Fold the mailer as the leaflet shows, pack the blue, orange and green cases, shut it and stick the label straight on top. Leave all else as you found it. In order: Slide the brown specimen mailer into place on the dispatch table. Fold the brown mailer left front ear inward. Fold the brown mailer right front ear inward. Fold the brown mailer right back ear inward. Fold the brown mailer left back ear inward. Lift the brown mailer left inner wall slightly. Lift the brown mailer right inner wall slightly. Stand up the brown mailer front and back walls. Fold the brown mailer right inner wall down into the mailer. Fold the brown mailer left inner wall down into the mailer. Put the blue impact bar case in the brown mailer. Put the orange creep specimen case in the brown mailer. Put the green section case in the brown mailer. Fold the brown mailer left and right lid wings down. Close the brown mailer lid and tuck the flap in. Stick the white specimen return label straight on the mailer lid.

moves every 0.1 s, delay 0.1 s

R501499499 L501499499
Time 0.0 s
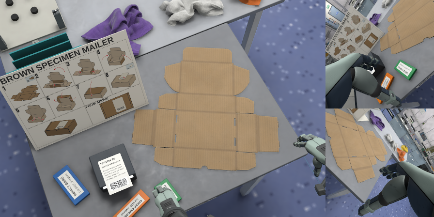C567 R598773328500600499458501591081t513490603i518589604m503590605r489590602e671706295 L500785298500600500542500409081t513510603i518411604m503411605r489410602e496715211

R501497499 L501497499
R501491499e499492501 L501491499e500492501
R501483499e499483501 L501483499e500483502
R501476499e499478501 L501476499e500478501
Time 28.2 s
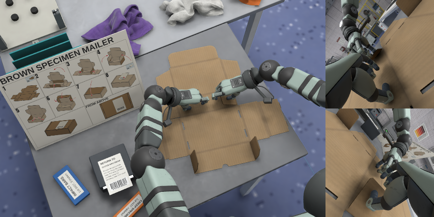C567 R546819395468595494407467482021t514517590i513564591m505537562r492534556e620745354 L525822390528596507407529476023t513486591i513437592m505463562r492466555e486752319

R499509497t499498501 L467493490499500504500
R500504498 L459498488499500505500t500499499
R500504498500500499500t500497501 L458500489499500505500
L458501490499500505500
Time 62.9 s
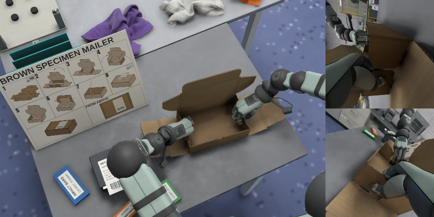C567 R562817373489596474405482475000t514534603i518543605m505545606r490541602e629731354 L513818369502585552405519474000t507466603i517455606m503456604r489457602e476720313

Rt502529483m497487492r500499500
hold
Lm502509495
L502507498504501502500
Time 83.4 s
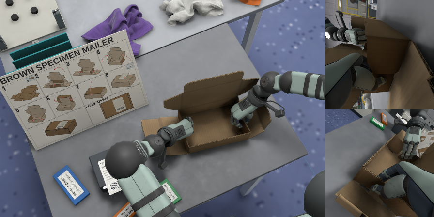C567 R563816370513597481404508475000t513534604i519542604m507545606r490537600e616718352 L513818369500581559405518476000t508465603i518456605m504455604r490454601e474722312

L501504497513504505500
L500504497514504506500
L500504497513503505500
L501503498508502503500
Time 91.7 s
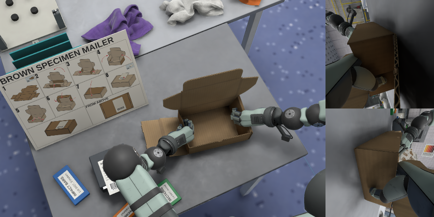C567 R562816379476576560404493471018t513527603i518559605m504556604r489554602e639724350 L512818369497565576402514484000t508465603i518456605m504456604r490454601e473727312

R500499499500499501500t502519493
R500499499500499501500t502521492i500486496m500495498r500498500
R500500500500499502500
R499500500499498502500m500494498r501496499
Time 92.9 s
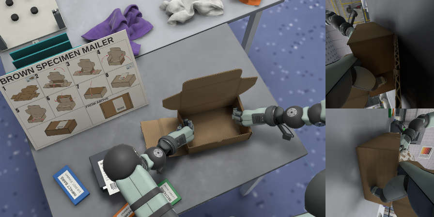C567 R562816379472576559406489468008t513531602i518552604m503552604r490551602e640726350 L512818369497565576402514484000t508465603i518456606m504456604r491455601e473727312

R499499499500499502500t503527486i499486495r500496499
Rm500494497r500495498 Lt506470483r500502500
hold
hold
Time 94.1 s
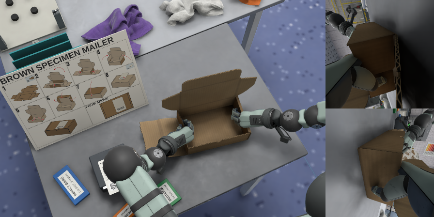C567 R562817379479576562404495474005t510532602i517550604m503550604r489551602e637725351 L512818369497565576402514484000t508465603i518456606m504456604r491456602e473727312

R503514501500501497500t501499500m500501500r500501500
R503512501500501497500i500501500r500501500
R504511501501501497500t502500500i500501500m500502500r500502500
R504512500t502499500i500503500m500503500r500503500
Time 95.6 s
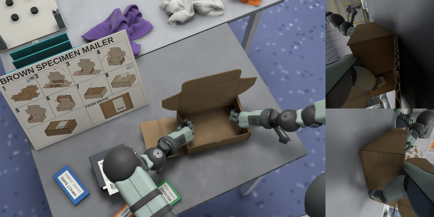C567 R562819379482578559403496476017t512524605i517553605m503554605r489555602e636725351 L512818368497565576402514484000t508465603i518456606m504456604r491456602e473727312

R499506499t500505500i500495500m500496500r500496500 L500501499501501500500t501492497i500504498m500504498r500501500
R500506499t500504500i500495500m500495500r500496500 L500499498t500501500i499500500m501500500r500499500
Rt500499500i500495500r500496500 L500499498501500500500i498499500m501499500
Ri500494500m500495500r500495500 Li499499500m500499500r500499500
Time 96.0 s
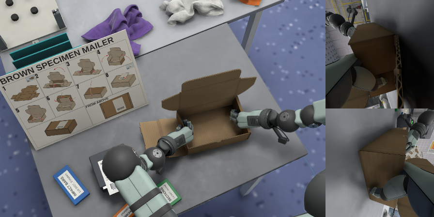C567 R561819378482578560403497476008t513528605i517548606m503549605r489550602e635724352 L512818368497565576402514484000t508468604i518455606m504455605r491455602e472726312

Rt500507498i500496498m500499499r500494500 Lt500500499i500499499m500499499r500499500
Rt502521492i499490495m500496498r500494499 Lt500502499i500497499m501497499r500497500
Rt504533484i499484491m501494496r501496498 Lt501505500i500492499m501494500r500494500
Rt505535482i499482491m501492496r501494498 Lt503506501i500494500m500494501
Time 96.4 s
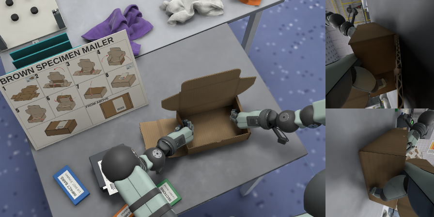C567 R561819378482578561403497475005t513528604i517545605m503547605r489546603e635725352 L512817368497565576402514484004t508469603i518453605m504453604r491453602e472726311

Rr501494497 Lt504504501m499496501r499496500
Ri500482491 Lt503504501i500498500m499497500r499496500
L500496499i500497500m499497500r499496500
L501491498
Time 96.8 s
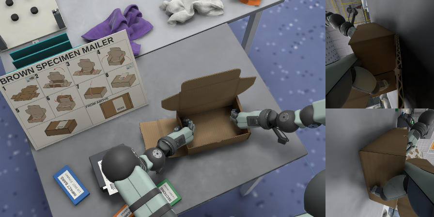C567 R561819378483578561403497476004t513530604i517545605m504546604r489547602e635724352 L512817368497565576402514484016t512475604i518447605m503447605r490446602e472726311

L502481492
L504472485t501501500
L505467481
L503468480499500499500
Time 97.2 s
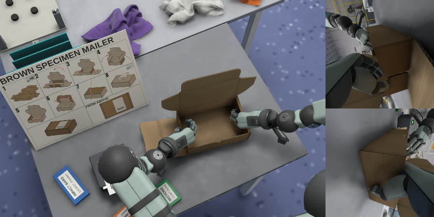C567 R561819378483578561403498476004t513530604i517545605m504546604r489547602e635724352 L513808364497565576402514484018t512476604i518445605m503445605r489445602e471719309

L494472481492495491500
L484477483484490482500
L473486487480487478500
L465495491480486478500
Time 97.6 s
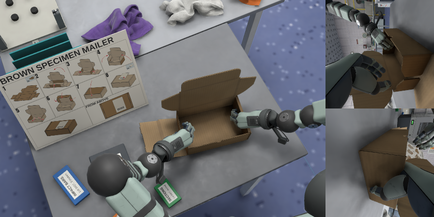C567 R561819378483578561403498476004t513530604i517545605m504546604r489547602e635724352 L509797356502576565408527471019t513476604i518445605m503445605r489444602e468706300

L462499493480486478500
L462500493480486478500
L462500493480486478500
L462500493480486478500
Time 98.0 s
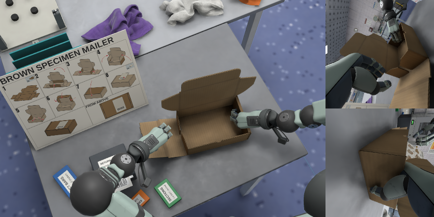C567 R561819378483578561403498476004t513530604i517545605m504546604r489547602e635724352 L493797352518589542428541443019t513476604i518445605m503445605r489444602e461705291

L462502494480486478500
L464506495480486478500
L468515498480486478500
L472520501481487479500
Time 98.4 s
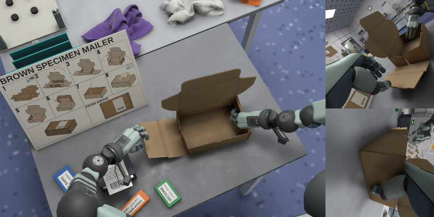C567 R561819378483578561403498476004t513530604i517545605m504546604r489547602e635724352 L478799349541589521456539419019t513476604i518445605m503445605r489444602e453711283

Rr502493497 L483514501488492487500
hold
hold
hold
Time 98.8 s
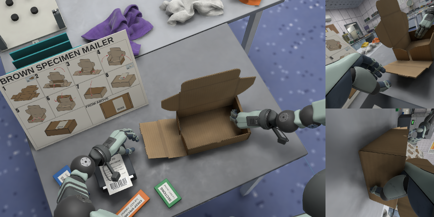C567 R561819378483578561403498476004t513530604i517545605m504546604r490547602e635724352 L472804349553584513470532410019t513476604i518445605m503445605r489444602e449721281

hold
hold
L502500501
L502500502
hold
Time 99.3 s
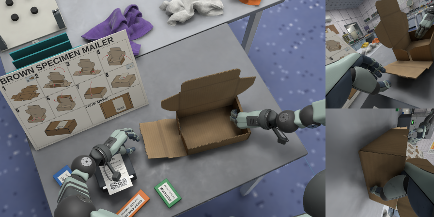C567 R561819378483578561403498476004t513530604i517545605m504546604r490547602e635725352 L472804350553584513470533410019t513476604i518445605m503445605r489444602e449721282

hold
hold
R505504500 L503499500
R508502501e508505499 L506499501
R512502502 L509500502
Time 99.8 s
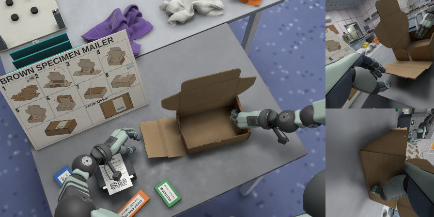C567 R562818379483578561403498476004t513530604i517546605m504546604r490546602e636724351 L473804350553584513470533410019t513476604i518445605m503445605r489444602e450720282

R514503502 L511500502
R513504502 L511500502
R511506502 L510501501
Rt502531482m500494497r500496498 L506501501
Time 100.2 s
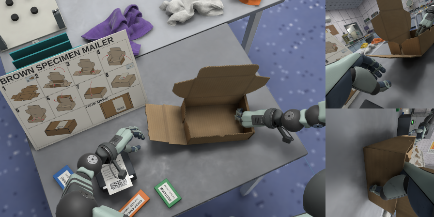C567 R565818379483577561403498476003t515531604i516547606m504546604r490543601e639725351 L477804351553584513470533410019t513476604i518445605m503445605r489444602e450720283

Ri500479489
L501500500
hold
Rt500524489i500483493m500496498r500498499 L500500501
R502505500t500509497i500494498m500498499r500499500 L491499509500504500500
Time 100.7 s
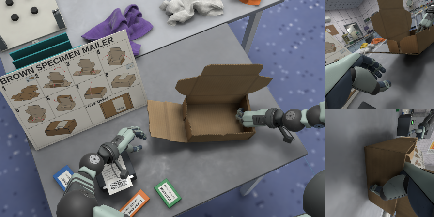C567 R566818379483577561403497476003t515531604i517548605m504546604r490543601e640725350 L478805351553584513470533410019t513476604i518445605m503445605r489444602e451720284

R500503500t500499500i500501500m500501500r500501500 L482499519500507500500
R499502500501502499500 L482500527500509500500
R499501500502503500500i500501500m500501500r500501500 L489500529500508500500
R499501499502504500500t500501499i500501500m500501500r500502500 L495500519500505500500
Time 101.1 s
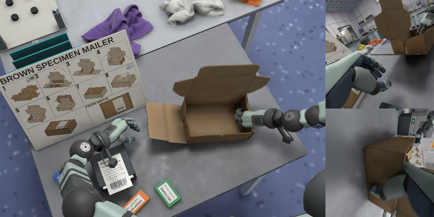C567 R565818379484577561403498478007t515528605i516549606m504547604r490544601e639725351 L472805360554584507461533414019t513476604i518445605m503445605r489444602e451728288

R499501499501505500500t500499499i500503500m500503500r500503500
R500500499501506500500t499496499i500506500m500506500r500509500
R500500499501506500500t498496500i501505500m500506501
R500501499501504500500r500507500
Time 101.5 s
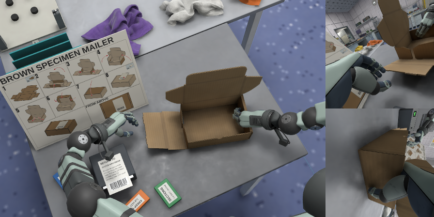C567 R564818379489577563401498485014t515525604i516552606m504551604r490550602e637725351 L471805363554584506459533415019t513476604i518445605m503445605r489444602e452733291

Rt498499501
Rm500501500
hold
Rm500501500
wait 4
L501499498
hold
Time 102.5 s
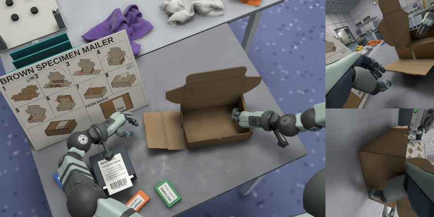C567 R564818379491577563401498487019t513524605i517554606m504555605r490555602e637725351 L471805363554584506459533415019t513476604i518445605m503445605r489444602e452733291

hold
hold
R501503500500498500500 L505501495499497500500
R502506500500495500500t500503500i500497500m500498500 L508504491497493499500
